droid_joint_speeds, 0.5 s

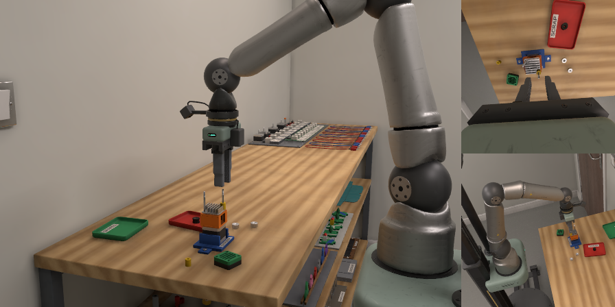R joints 38 10 48 116 -9 58 15, 442 41 148, 0 0 -100, -1 -100 0, 28. Torso joints 432. Camera 59 998 414, 35 -92 -20, -93 -36 0

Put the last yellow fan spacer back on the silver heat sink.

[-0.41, 0.21, 0.01, -0.11, -0.19, -0.01, 0.51, 0.74, 0.000]
